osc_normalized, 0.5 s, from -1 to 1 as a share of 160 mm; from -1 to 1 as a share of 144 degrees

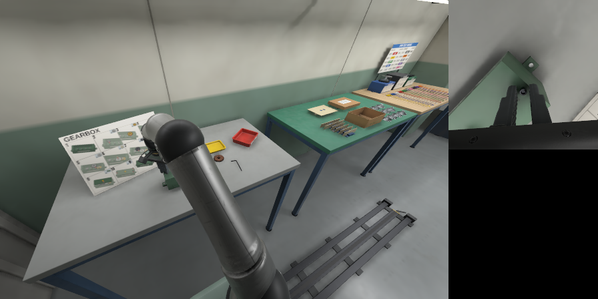R 620 133 94, 0 0 -100, 64 76 0, 16. Base. Camera 10 112 651, 70 -35 -62, -45 -90 0

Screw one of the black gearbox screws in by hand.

[-0.002, 0.004, -0.001, 0.000, -0.001, 0.447, 0.72, 0.000, 0.000, 0.000]
